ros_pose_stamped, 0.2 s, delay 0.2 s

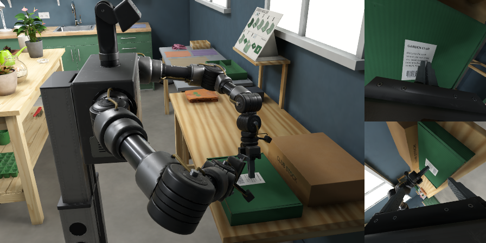R 443 -196 1041, 46 74 -49, -47 -27 -84, 110. L 553 13 900, 2 -31 -95, 6 -95 31, 3. Base. Camera 194 -1120 1658, 7 91 -41, 100 -9 -2
right_pose: {position: {x: 0.4429, y: -0.1956, z: 1.0409}, orientation: {x: -0.793, y: 0.343, z: -0.077, w: 0.498}}
right_gripper: {position: 0.1096}
left_pose: {position: {x: 0.5530, y: 0.0130, z: 0.9004}, orientation: {x: 0.987, y: 0.033, z: 0.007, w: 0.155}}
left_gripper: {position: 0.0032}
base: {forward: 0.0000, left: 0.0000, turn_left: 0.000}

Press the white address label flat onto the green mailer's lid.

right_pose: {position: {x: 0.4426, y: -0.1955, z: 1.0408}, orientation: {x: -0.792, y: 0.343, z: -0.077, w: 0.499}}
left_pose: {position: {x: 0.5460, y: 0.0125, z: 0.8846}, orientation: {x: 0.987, y: 0.033, z: 0.006, w: 0.156}}
left_gripper: {position: 0.0066}
base: {forward: 0.0000, left: 0.0000, turn_left: -0.001}
